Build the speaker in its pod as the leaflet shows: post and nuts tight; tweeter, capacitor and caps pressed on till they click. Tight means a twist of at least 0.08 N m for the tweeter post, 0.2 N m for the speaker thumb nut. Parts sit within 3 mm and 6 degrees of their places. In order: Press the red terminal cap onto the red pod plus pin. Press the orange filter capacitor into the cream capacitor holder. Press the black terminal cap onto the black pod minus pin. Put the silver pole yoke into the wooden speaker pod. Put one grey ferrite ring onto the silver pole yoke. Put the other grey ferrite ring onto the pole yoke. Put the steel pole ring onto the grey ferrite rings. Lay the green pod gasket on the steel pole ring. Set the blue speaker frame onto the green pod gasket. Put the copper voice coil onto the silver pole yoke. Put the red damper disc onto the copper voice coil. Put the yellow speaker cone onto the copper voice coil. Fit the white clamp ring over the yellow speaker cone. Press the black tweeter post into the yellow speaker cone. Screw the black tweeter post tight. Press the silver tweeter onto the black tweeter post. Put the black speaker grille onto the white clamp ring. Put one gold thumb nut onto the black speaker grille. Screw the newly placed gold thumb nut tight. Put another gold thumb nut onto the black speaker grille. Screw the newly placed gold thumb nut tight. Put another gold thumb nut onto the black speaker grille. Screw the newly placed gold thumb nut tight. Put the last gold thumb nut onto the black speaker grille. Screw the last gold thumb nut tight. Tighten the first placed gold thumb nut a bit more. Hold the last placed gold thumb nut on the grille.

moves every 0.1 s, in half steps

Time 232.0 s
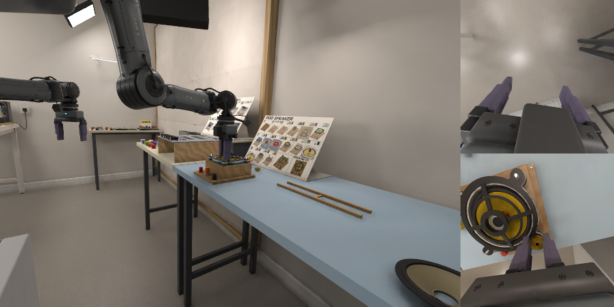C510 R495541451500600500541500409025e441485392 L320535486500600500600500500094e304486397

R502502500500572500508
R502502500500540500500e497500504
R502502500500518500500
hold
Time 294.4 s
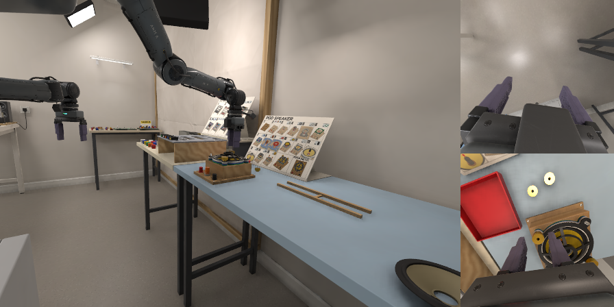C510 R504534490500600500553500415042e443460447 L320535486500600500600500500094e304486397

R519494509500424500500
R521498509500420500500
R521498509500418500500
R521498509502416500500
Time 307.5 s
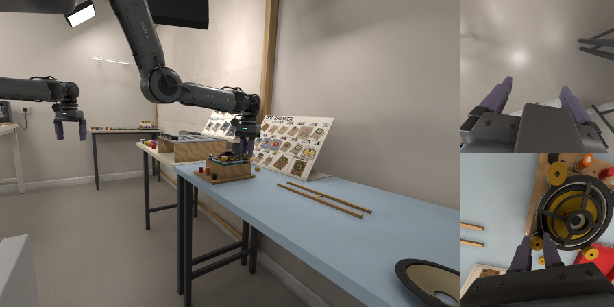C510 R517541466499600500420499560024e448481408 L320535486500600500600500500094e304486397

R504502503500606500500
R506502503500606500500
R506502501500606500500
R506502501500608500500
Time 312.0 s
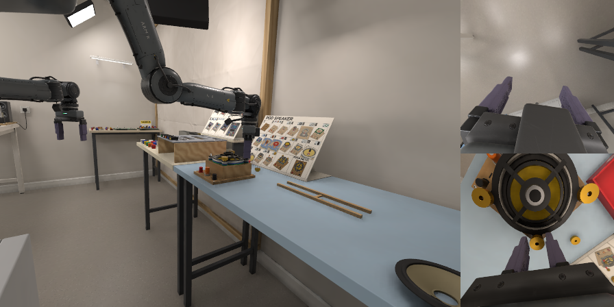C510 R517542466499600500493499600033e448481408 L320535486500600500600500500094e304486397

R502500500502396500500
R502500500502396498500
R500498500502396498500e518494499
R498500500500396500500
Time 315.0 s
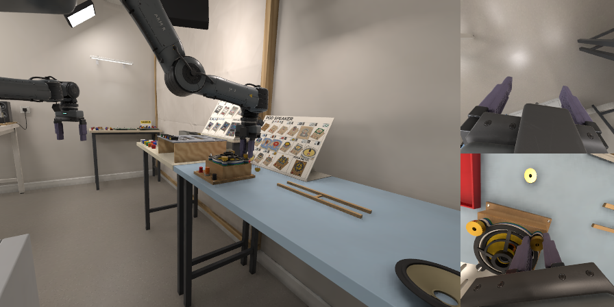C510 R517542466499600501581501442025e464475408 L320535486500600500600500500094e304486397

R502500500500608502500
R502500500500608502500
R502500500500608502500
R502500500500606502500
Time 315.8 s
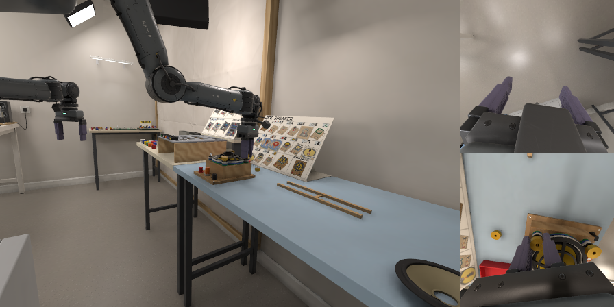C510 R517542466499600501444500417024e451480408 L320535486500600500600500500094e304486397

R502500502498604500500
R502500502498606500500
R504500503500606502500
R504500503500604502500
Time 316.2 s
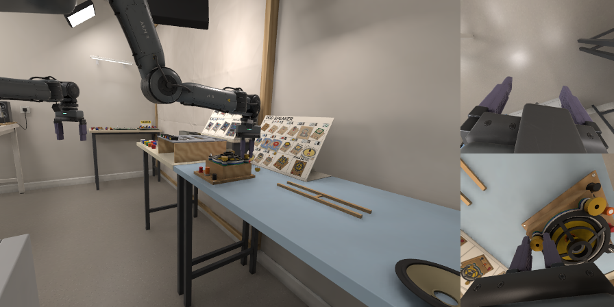C510 R517542466499600501400499495024e448481408 L320535486500600500600500500094e304486397

R504500503498604502500
R504500503498604502500
R504500503500604500500
R506500503500606500500
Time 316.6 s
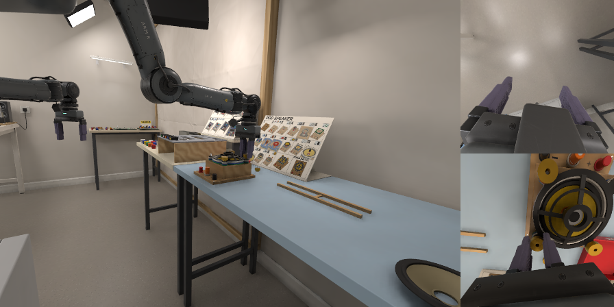C510 R517542466499600500427499569024e448481409 L320535486500600500600500500094e304486397

R506500503500606500500
R506500501500604500500e506490523
R506500501498604500500
R506500501498604500500
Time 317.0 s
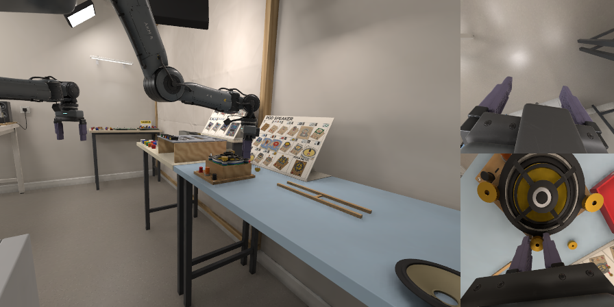C510 R517542466499600501491499600024e449479413 L320535486500600500600500500094e304486397

R506500501500604500500
R506500499498606500500
R506498499498606500500
R506498499498604500500
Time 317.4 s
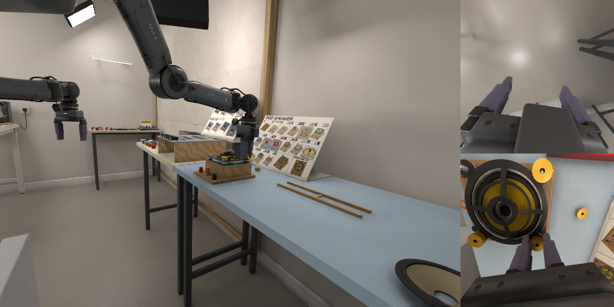C510 R517542466499600501573500568024e450476420 L320535486500600500600500500094e304486397

R504498499498604502500e505482533
R504500499498606502500e504492515
R504500499498606502500e503496509
R504500499498604502500e503498505
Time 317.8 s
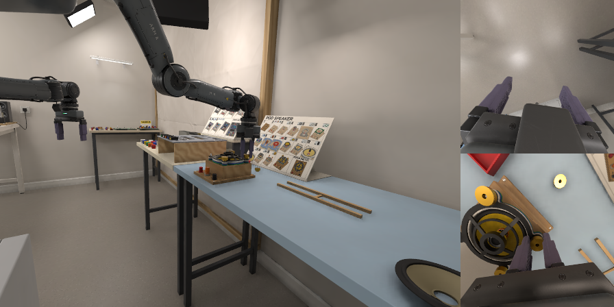C510 R517542466499600501600501503024e451474425 L320535486500600500600500500094e304486397

R502498498498604502500e504500501
R502498498498604502500e503500496
R502498498498604502500e503500496
R502500498498604502500e504498503
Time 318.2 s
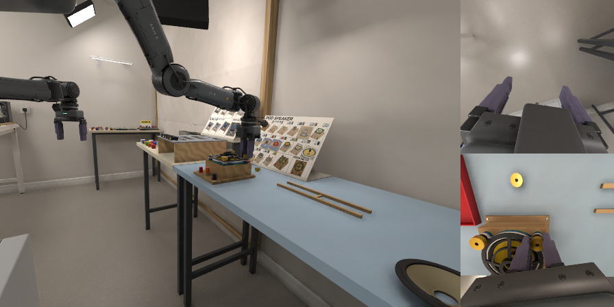C510 R517542466499600501571501429024e451474425 L320535486500600500600500500094e304486397

R502500498498600502510e504494511
R502498498500572502509
R502498500500540500500
R502498500498516500500
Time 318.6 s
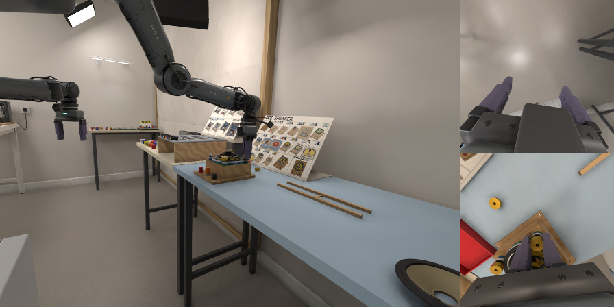C510 R517542466499600501512501401024e451472428 L320535486500600500600500500094e304486397

R502498500500504500500
R500500500
hold
hold
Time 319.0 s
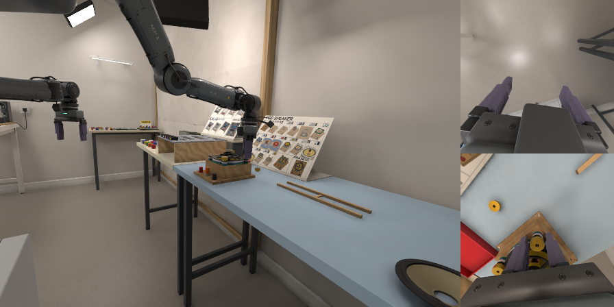C510 R518542466499600501510501401033e451472428 L320535486500600500600500500094e304486397

hold
R500500500500454500500e502512476
R500500500500408500500
R500502498500396498500
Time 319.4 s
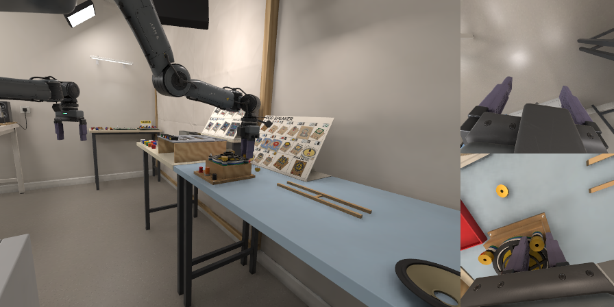C510 R518542466499600500553501415033e451474424 L320535486500600500600500500094e304486397

R500500500502394498500
R498500502502394500500
R500500500502396500500
R502500500502396500500
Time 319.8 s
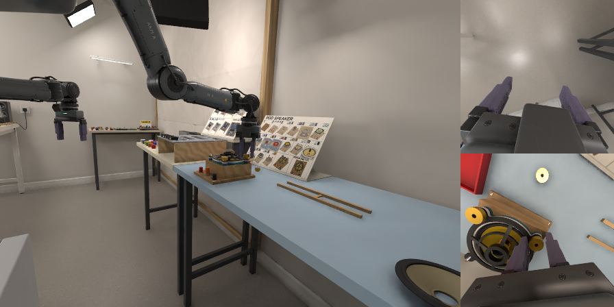C510 R518542466499600500598501481033e450478416 L320535486500600500600500500094e304486397

R500500500502396500500
R500500500502396498500
R500500500504396499500
R500500500502396500500
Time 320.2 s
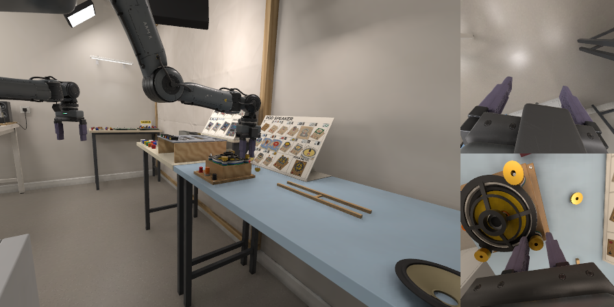C510 R518542466499600501587500550033e449480411 L320535486500600500600500500094e304486397

R500500500502396500500
R500498500502396500500
R500500500502396500500
R500502500502396498500
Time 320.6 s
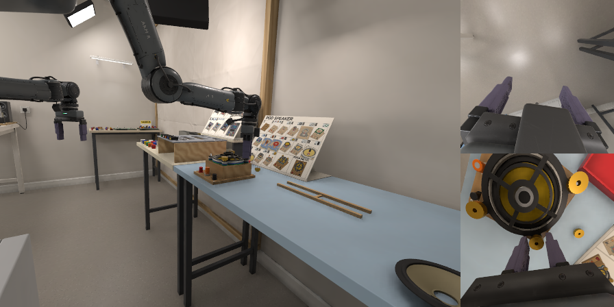C510 R518542466499600501523500597033e448481409 L320535486500600500600500500094e304486397

R500500500502396498500
R500500500502396500500
R502500500502396500500
R500500500500396498500
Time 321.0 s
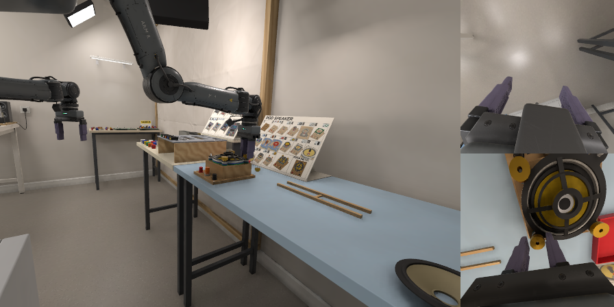C510 R518542466499600501437499577033e450481408 L320535486500600500600500500094e304486397

R500500500500396498500e520494499
R500500500502396500500
R502498500502396500500
R500500500502396500500
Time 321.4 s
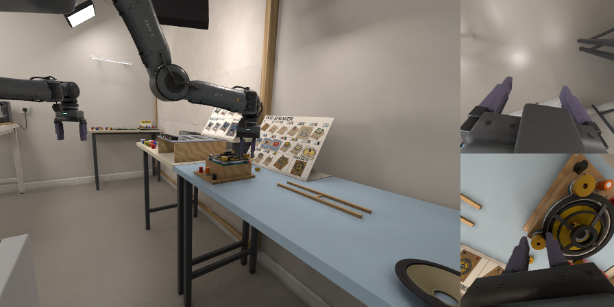C510 R518542466499600501400499507033e454479408 L320535486500600500600500500094e304486397

R498500500500396500500
R500498500500396500500
R502500500502396500500
R500500500502396500500
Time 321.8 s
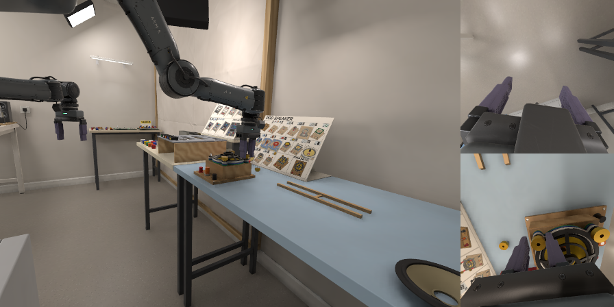C510 R518542466499600501427500432033e461476408 L320535486500600500600500500094e304486397

R500500500500396500500e533484497
R500500500502396500500e521490497
R500500500502396500500e508496499
R498502500502396500500e500500500
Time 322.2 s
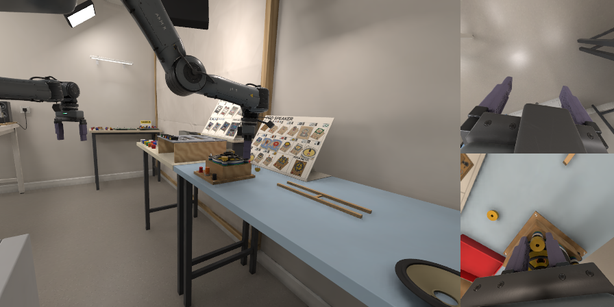C510 R518542466499600501489501401033e466474407 L320535486500600500600500500094e304486397

R500500500502396498500e496502501
R500500500502396498500e498502500
R500500500500396498500e502498500
R500500500500396498500e502498500
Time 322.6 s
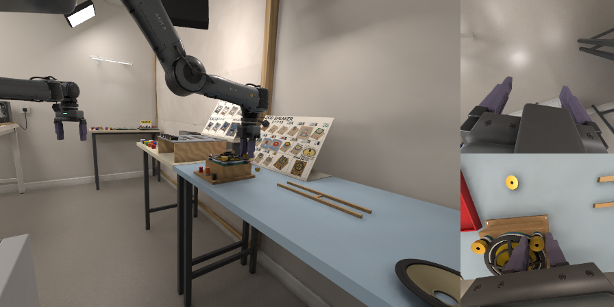C510 R518542466499600501572501430033e466474407 L320535486500600500600500500094e304486397

R500500500502400500467e511494498
R500500500502428500500
R502498500500460500500
R500500500500484500500
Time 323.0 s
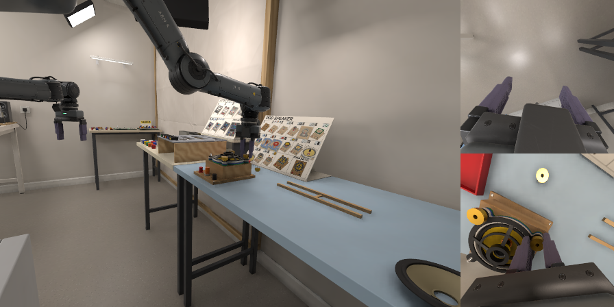C510 R517542466499600501596501471025e469472407 L320535486500600500600500500094e304486397

R502500498500496500500
hold
hold
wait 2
R502500498500546500500e477512504
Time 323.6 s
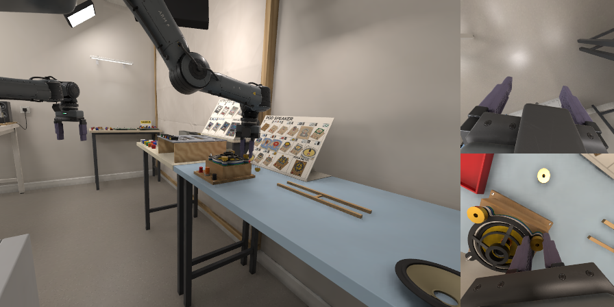C510 R517542466499600501596501472024e469472407 L320535486500600500600500500094e304486397

R502500498498592500500
R502500498498608502500
R502500498498608502500
R502500498500606502500
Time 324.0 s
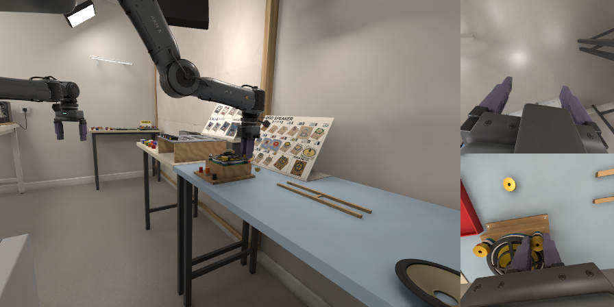C510 R517542466499600501559501419024e461476408 L320535486500600500600500500094e304486397

R502500500500606500500
R502500500498606502500
R502500500500606502500
R502500500500606500500
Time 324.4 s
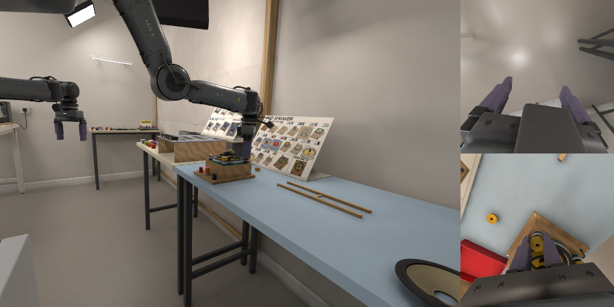C510 R517542466499600501471500404024e454479408 L320535486500600500600500500094e304486397

R502500500498604500500
R502500502498604502500
R502500502498604502500
R502500502498604500500
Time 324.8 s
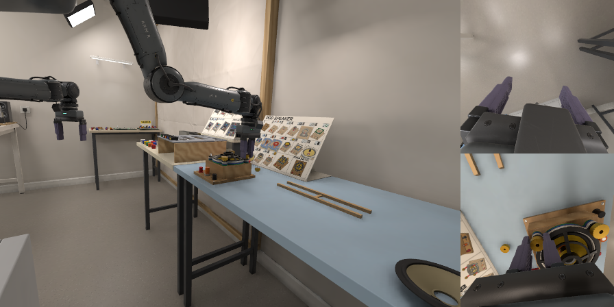C510 R517542466499600501411499455024e450480408 L320535486500600500600500500094e304486397

R502500502500606500500
R504500503500604500500
R504500503500604502500
R504500503500604502500
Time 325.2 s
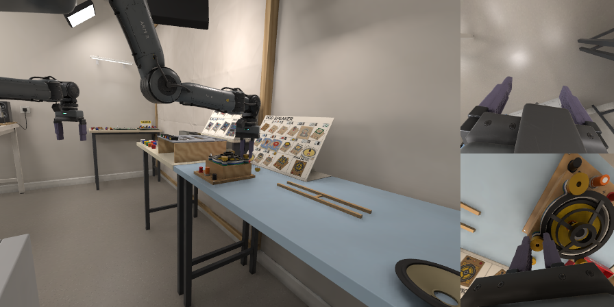C510 R517542466499600501406499535024e448481408 L320535486500600500600500500094e304486397

R506500503498604502500
R506500503498606500500
R506500503500606500500
R506500503500604500500
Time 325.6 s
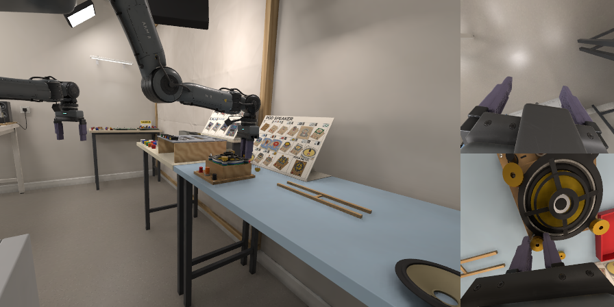C510 R517542466498600500462499592024e448480411 L320535486500600500600500500094e304486397

R506500501500604500500e508490528
R506500501498604500500
R506500501498604500500
R506500499498604500500
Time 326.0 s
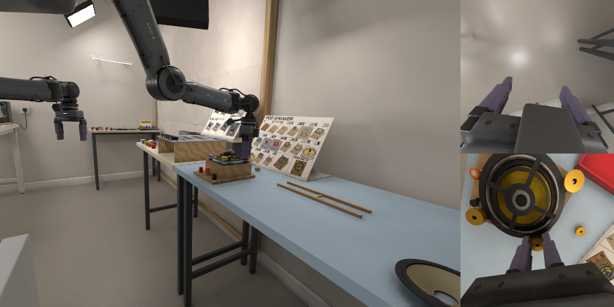C510 R517542466499600501540500591024e450478416 L320535486500600500600500500094e304486397

R506500499498604500500
R506500499498604500500
R504500499498606502500e506480537
R504500499498606502500e503490519
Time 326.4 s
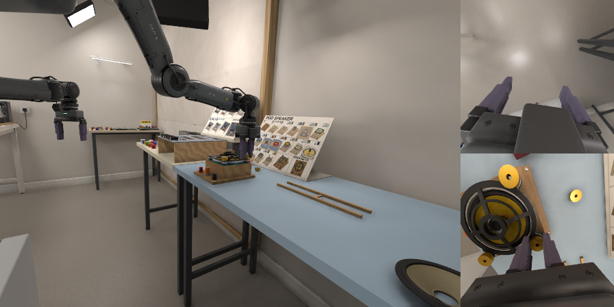C510 R517542466499600501594501533024e451474424 L320535486500600500600500500094e304486397

R504500499498604502500e503494509
R505500497498604502500e503496507
R503500496498604502500e504498501
R502500498498604502500e505500497
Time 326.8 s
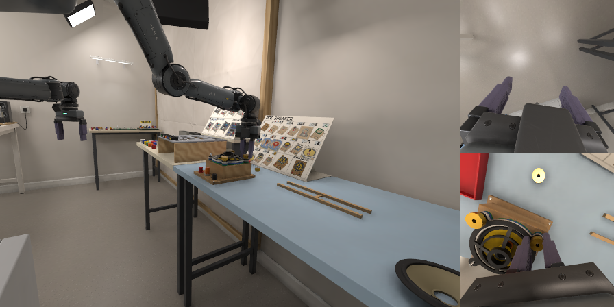C510 R517542466499600501589501454024e450474426 L320535486500600500600500500094e304486397

R502500498498606502500e504500499
R502500498498604502500e506498503
R500500498498598502510e503494509
R500500498498572502509
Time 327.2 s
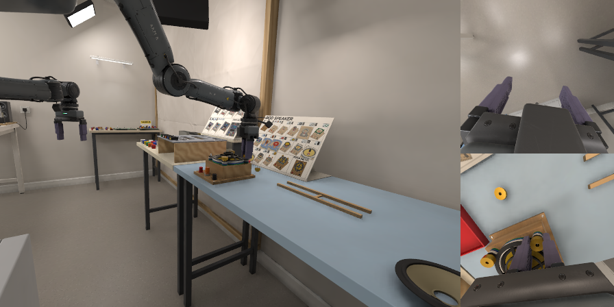C510 R517542466499600501538501407024e451473426 L320535486500600500600500500094e304486397

R500500500500540502500
R500500500500516500500
R500500500
hold
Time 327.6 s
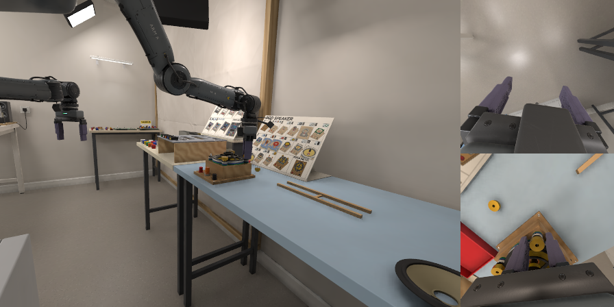C510 R518542466499600501511501401033e450472428 L320535486500600500600500500094e304486397

hold
hold
hold
R500500500500456500500e502514476
R500500500500410500500
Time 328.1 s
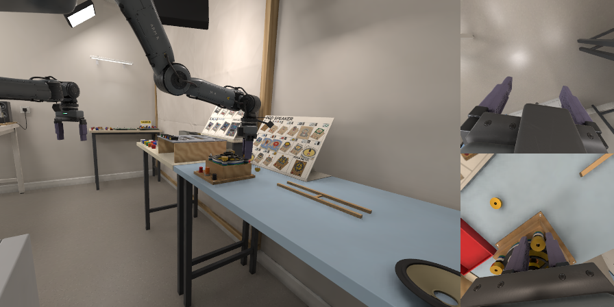C510 R518542467499600501525501403033e451473426 L320535486500600500600500500094e304486397

R501502496502396500500
R500500500502394498500
R500500502502394498500
R500500500502396500500
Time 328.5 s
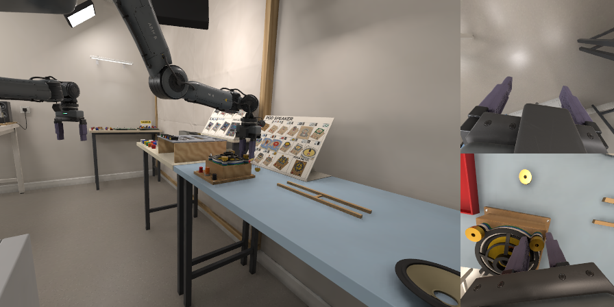C510 R518543466499600500588501452033e450477418 L320535486500600500600500500094e304486397

R500498498502396500500
R500500498502398500500
R500502500502398500500
R500500502502396498500
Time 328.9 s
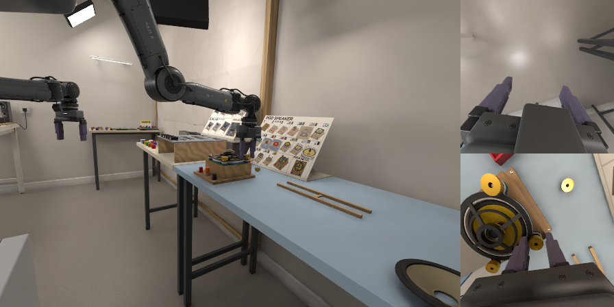C510 R518542466499600500595501531033e449480412 L320535486500600500600500500094e304486397

R500500500502396498500
R500500498502396500500
R500500500502396500500
R500500502502396500500
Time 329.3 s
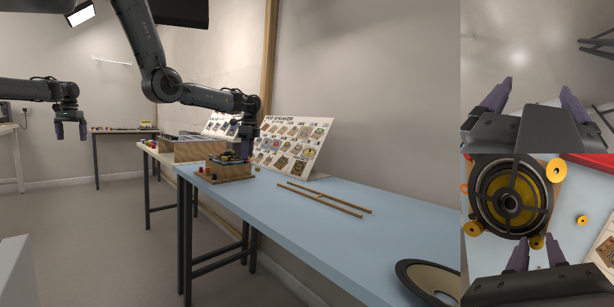C510 R518542466499600500543500590033e448481409 L320535486500600500600500500094e304486397

R500500500502396500500
R500500500502396500500
R500500500502396500500
R500500500502396498500
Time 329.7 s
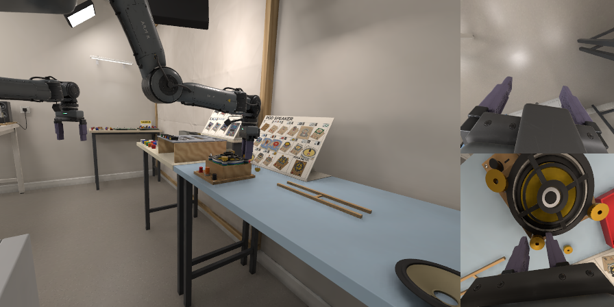C510 R517542466499600500464499593033e449481408 L320535486500600500600500500094e304486397

R502500500502396498500
R500500500502396500500e522492502
R500498502502396500500
R502498500500396500500
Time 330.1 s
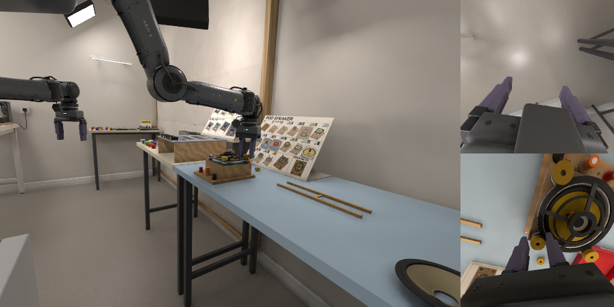C510 R518542466499600501407499537033e453480408 L320535486500600500600500500094e304486397

R500500500500396500500
R500500500502396500500
R500500500502396500500
R500500500502396500500
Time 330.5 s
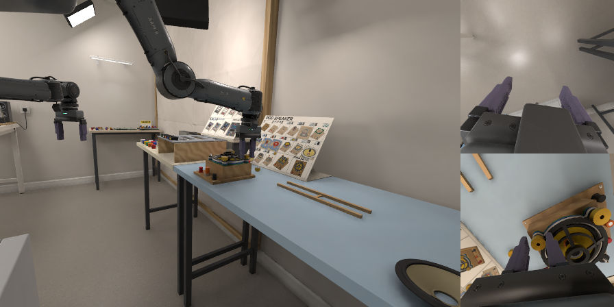C510 R518542466499600501409499458033e460477408 L320535486500600500600500500094e304486397

R500500500502396500500
R500500500502396500500e535484494
R500500498500396498500e517492497
R498500500500396500500e502500500
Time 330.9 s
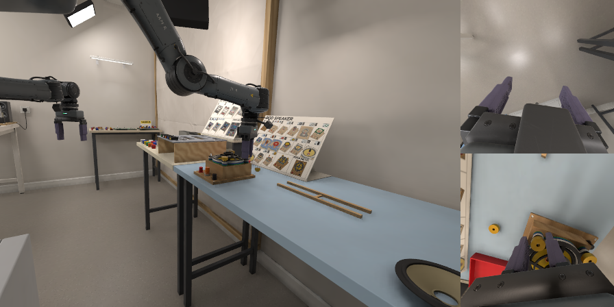C510 R518542466499600501468500405033e466474407 L320535486500600500600500500094e304486397

R500500500502396500500e502498500
R502500502502396500500e502498498
R502500500502396498500e498502500
R500500500502396498500e498502500
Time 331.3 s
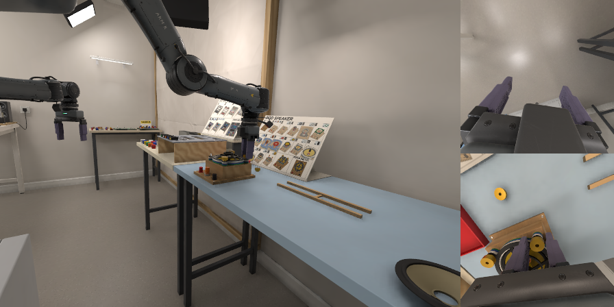C510 R518542466499600501547501412033e466474407 L320535486500600500600500500094e304486397

R498500498500394498500e502500498
R500500500500400498467e508496499
R502500500502430500500
R500500500502460500500
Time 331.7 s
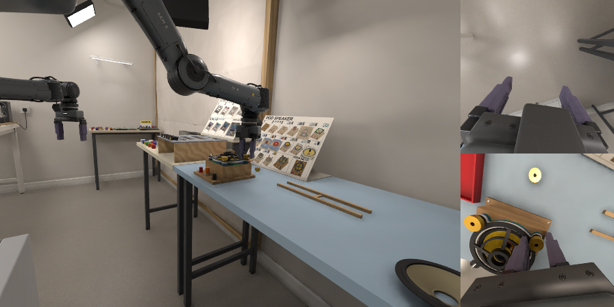C510 R518542466499600501593501463033e468473407 L320535486500600500600500500094e304486397

R500500500500482500500
hold
hold
hold
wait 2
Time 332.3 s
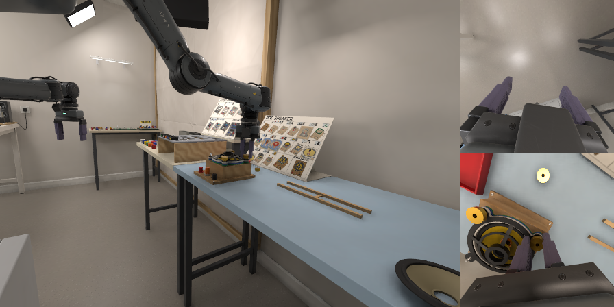C510 R517542466499600501596501471024e469472406 L320535486500600500600500500094e304486397

R502500498500546500500e477512506
R504500499498592500500
R502500498498606502500
R502500500500608502500
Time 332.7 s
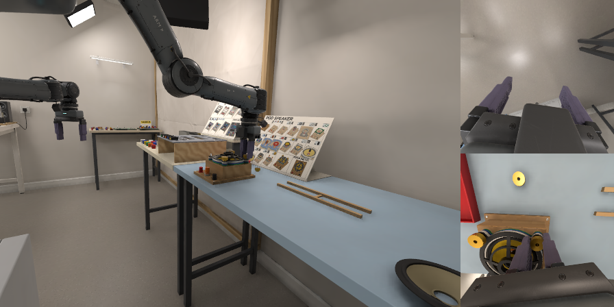C510 R517542466499600501567501426024e463476408 L320535486500600500600500500094e304486397

R502500500500608502500
R502500500500606502500
R502500500500606502500
R502500500498606502500
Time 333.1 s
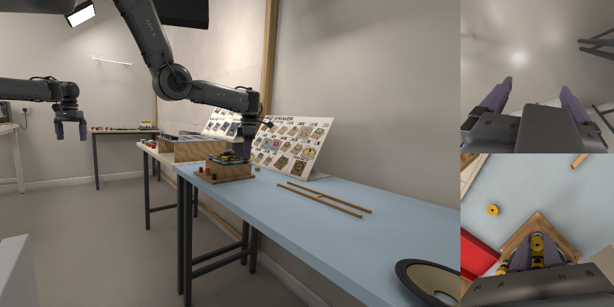C510 R517542466499600501490501400024e455479408 L320535486500600500600500500094e304486397

R502500500498604502500
R502500500500604500500
R502500500498604500500
R502500502498604502500
